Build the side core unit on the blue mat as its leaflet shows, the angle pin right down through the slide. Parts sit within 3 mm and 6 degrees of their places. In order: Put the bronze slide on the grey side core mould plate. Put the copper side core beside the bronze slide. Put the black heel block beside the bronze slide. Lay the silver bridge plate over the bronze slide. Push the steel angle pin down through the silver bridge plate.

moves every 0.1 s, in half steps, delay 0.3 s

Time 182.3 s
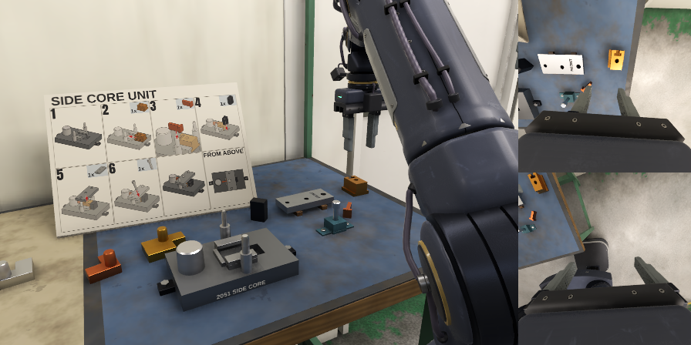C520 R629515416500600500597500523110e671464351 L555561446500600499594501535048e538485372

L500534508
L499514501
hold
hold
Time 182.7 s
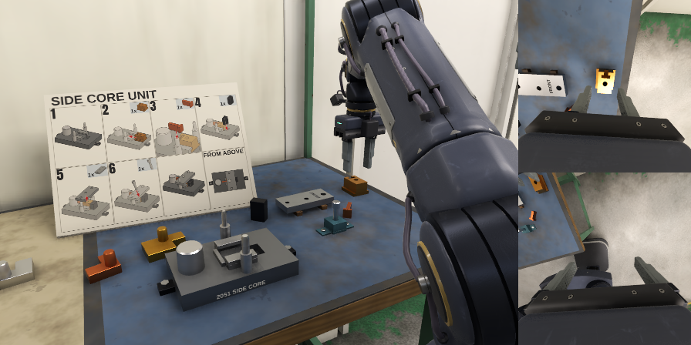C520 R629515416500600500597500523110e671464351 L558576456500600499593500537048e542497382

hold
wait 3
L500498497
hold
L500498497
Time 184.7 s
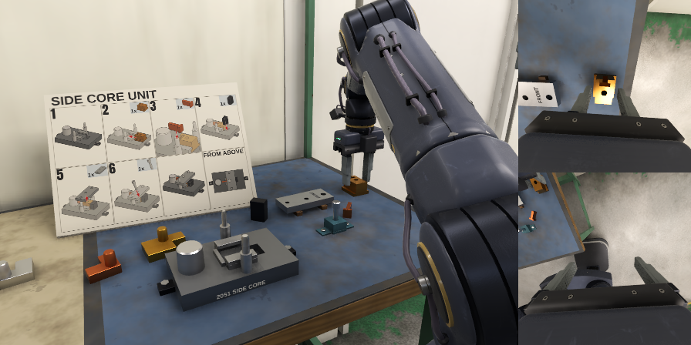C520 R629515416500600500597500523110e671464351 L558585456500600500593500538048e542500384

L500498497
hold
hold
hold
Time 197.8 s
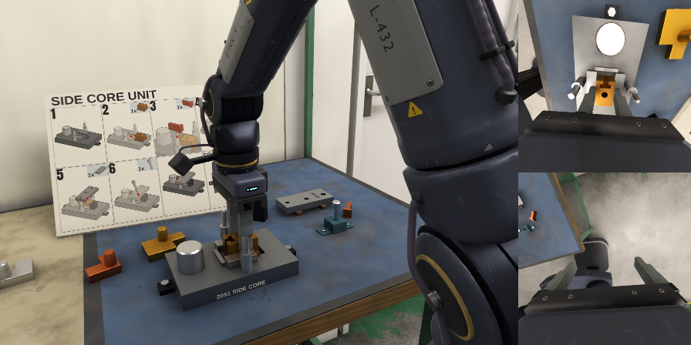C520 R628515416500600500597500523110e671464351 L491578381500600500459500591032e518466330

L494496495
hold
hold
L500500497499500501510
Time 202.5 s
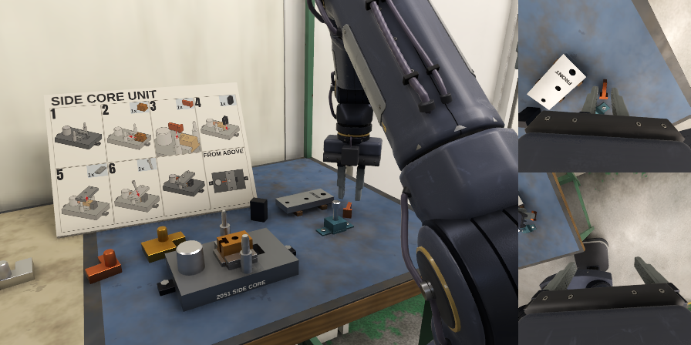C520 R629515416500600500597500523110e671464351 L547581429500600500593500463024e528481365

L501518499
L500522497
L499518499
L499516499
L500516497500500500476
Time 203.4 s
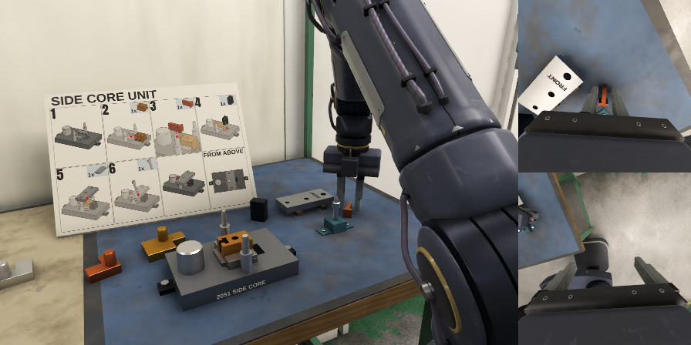C520 R629515416500600500597500523110e671464351 L547587429500600500593500463024e528483367

hold
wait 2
L500482500
L499462499
L500432497
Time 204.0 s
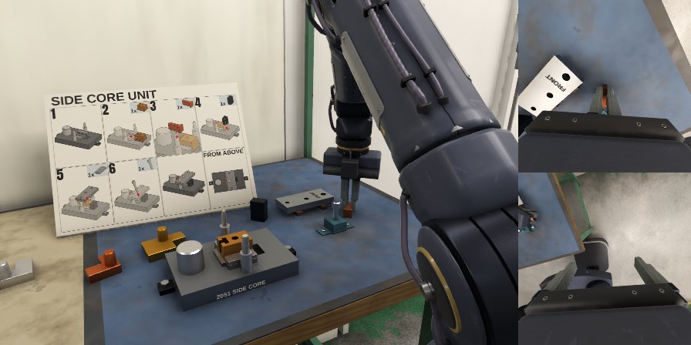C520 R629515416500600500597500523110e671464351 L547588429500600500593500463007e528484368

L498412496500498500500
L493402490500490500500
L484412485500482500500
L474432478500474500500
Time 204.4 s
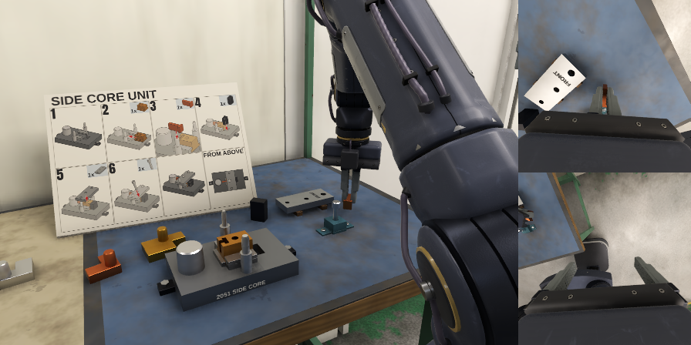C520 R629515416500600500597500523110e671464351 L547581429500600500593500463007e528481364

L466454471499466499500
L456476465499458499500
L451490459499450501500
L443496452499444501500
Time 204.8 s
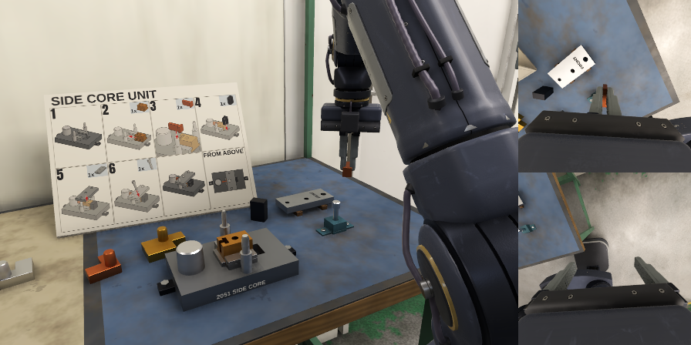C520 R629515416500600500597500523110e671464351 L545564427500600501596500472007e527474355

L440498450500440500500
L437500450500438500500
L437500450500438500500
L436498448500436500500
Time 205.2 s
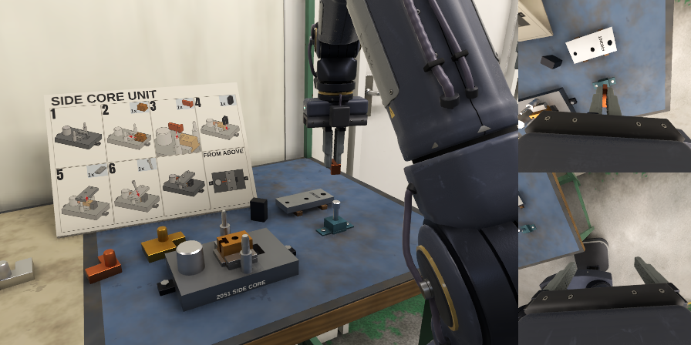C520 R629515416500600500597500523110e671464351 L534560418500600500599500511007e524470346

L439498448500438500500
L440498450500440500500
L440498450500440500500
L440498450500438500500
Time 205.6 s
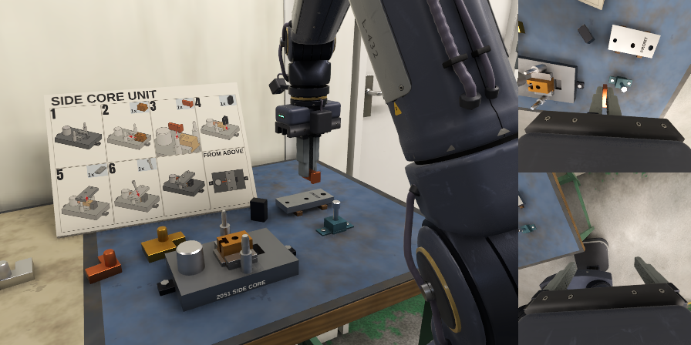C520 R629515416500600500597500523110e671464351 L520560408500600500584500555007e522467337

L440498450499438501500
L437498450499438501500
L437500450500438500500
L437500450500438500500
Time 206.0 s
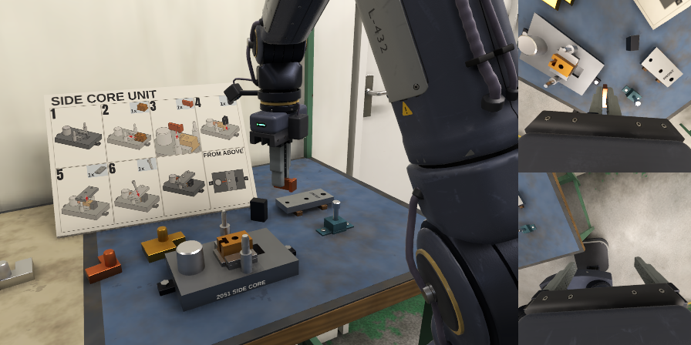C520 R629515416500600500597500523110e671464351 L508560398500600501556499583007e520465328

L439500448500438500500
L442502451500440500500
L445508454500444500500
L455520463500454500500
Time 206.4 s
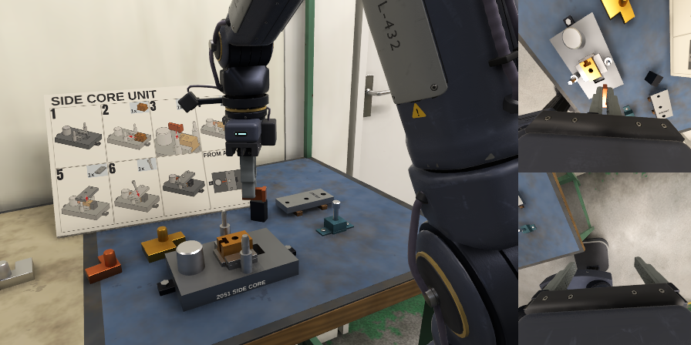C520 R628515416500600500597500523110e671464351 L493560387500600500507500600007e519465322

L466532471500466500500
L482538484499482501500
L494536492
L500528497
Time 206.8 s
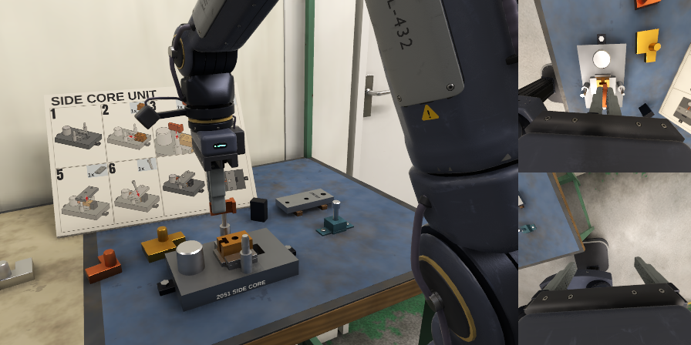C520 R628515416500600500597500523110e671464351 L483561379500600500470500595007e518465320

L501518499
L503512500
L501508499
hold
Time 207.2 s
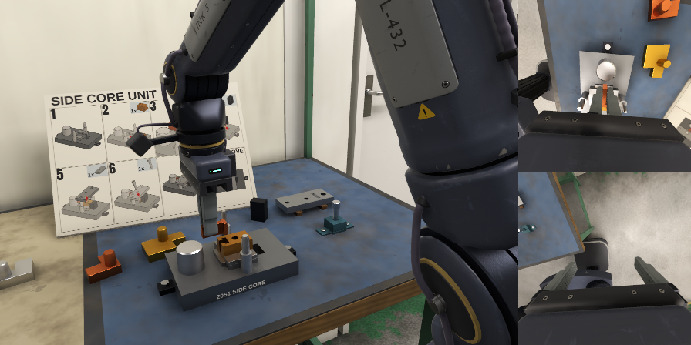C520 R628515416500600500597500523110e671464351 L479570376500600499459501591007e517466324

hold
hold
hold
hold
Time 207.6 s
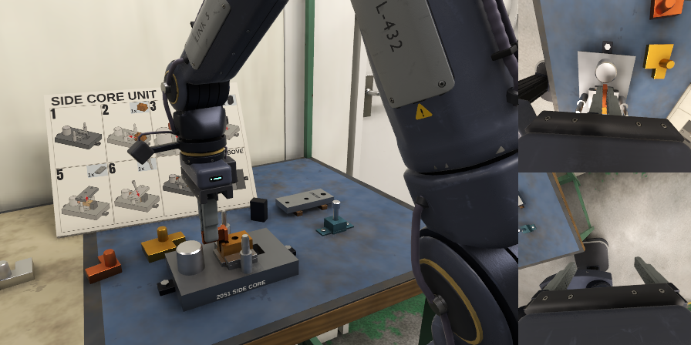C520 R628515416500600500597500523110e671464351 L479572376500600499459500591007e516466325

L501498499503498500500
L501500499
L501504499
L501508499
L501510499
L501510499
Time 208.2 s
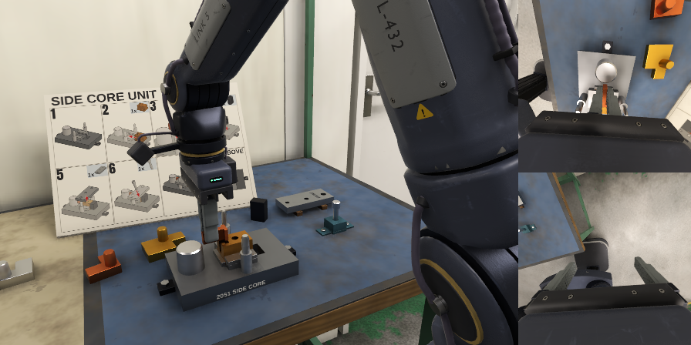C520 R628515416500600500597500523110e671464351 L479572376500600501459499591007e516466325

L501510499
L501510499
L501510499
L501508499
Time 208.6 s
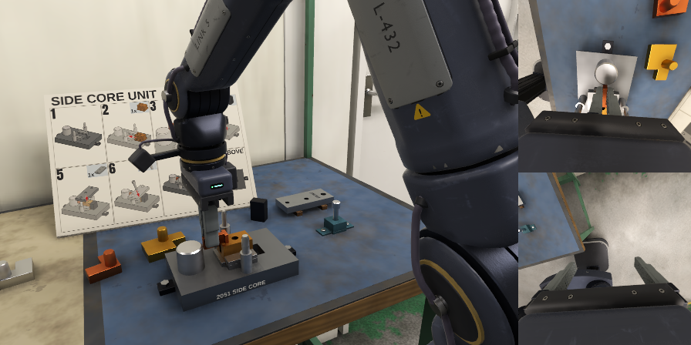C520 R628515416500600500597500523110e671464351 L479575376500600501459499591007e516467326

L501508499
L501510499
L501508499
hold
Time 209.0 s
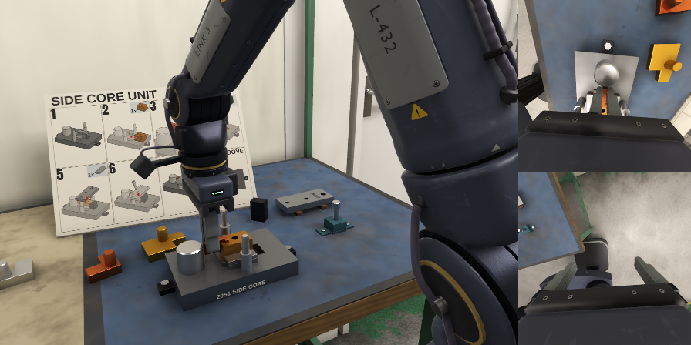C520 R628515416500600500597500523110e671464351 L479577376500600501459499591007e515467328

hold
L501498499
hold
hold
hold
L501500499500500500510
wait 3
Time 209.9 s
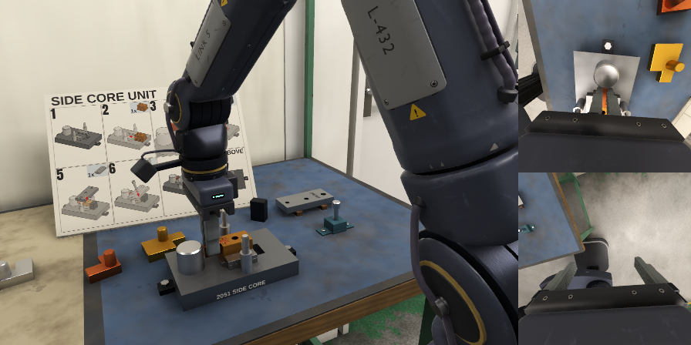C520 R628515416500600500597500523110e671464351 L479578376500600501459499591007e515467329

L501500499
hold
hold
L501480499
L501460499
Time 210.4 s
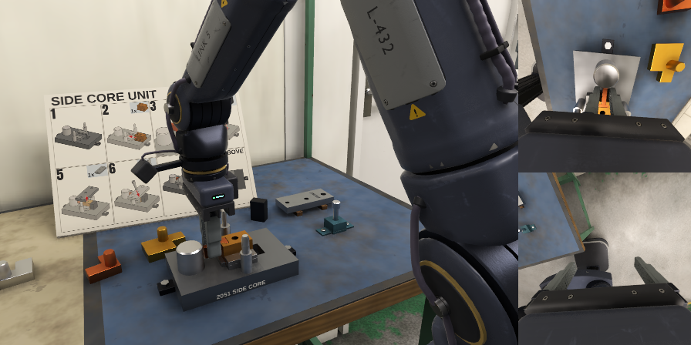C520 R628515416500600500597500523110e671464351 L480579376500600500459500591017e515468329

L500438497
L501428501500504500531
L506438511501518499500
L511458524500536500500
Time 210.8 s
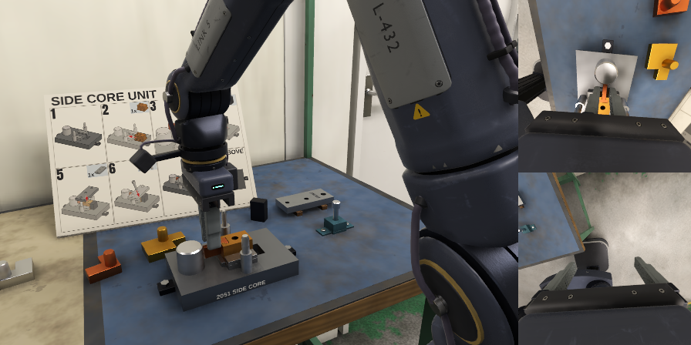C520 R628515416500600500597500523110e671464351 L480573376500600500459500591017e516467327

L515480536500554500500
L519490547500568500500
L520496549500572500500
L520498549499574501500
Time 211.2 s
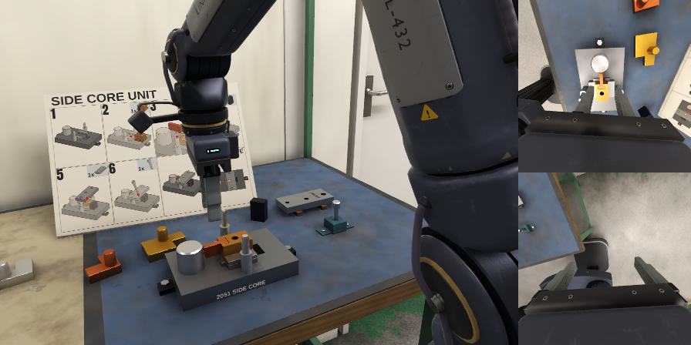C520 R628515416500600500597500523110e671464351 L481562380500600501476499597045e518465321

L522498550500574500500
L522500550500574500500
L522500550501576501500
L522498553501576501500
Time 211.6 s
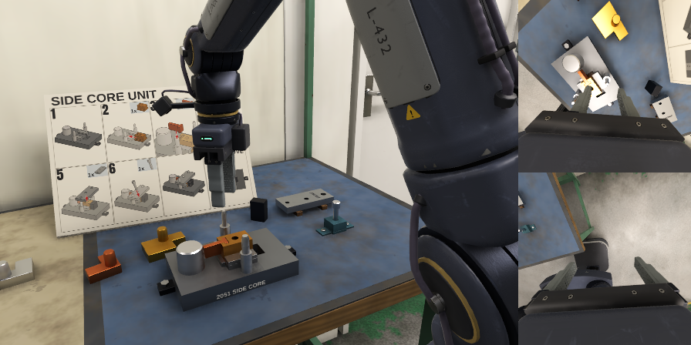C520 R628515416500600500597500523110e671464351 L485562390500600500529500596048e517466327

L522498553500574500500
L522498550500574500500
L520498549500576500500
L520498549501574501500
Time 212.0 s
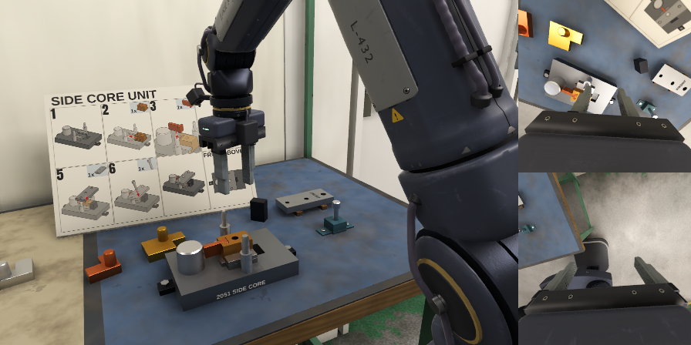C520 R628515416500600500597500523110e671464351 L489561402500600500575500566048e515469334

L522500550501572501500
L520500549500570500500
L517508543500564500500
L515520536500556500500
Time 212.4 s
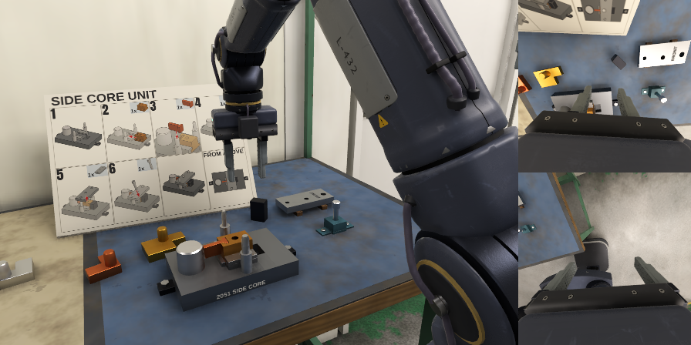C520 R628515416500600500597500523110e671464351 L494562413500600500599500517048e514472342

L512540528501544501500
L509556519503530500500
L505550510501516499500
L503536503500506500500
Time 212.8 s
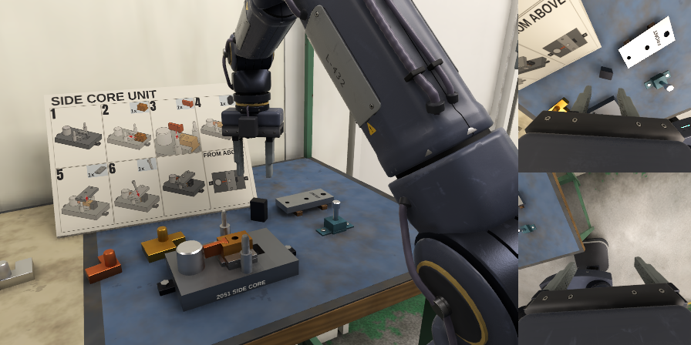C520 R629515416500600500597500523110e671464351 L497565422500600499596500472048e512477349

L501518499
hold
hold
hold
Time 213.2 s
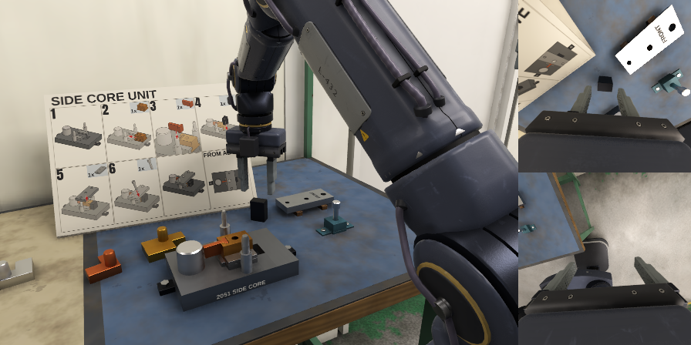C520 R628515416500600500597500523110e671464351 L498575424500600500592500462048e511481354

hold
L503508500
L503518500
L501522499
L500518500
L501516499
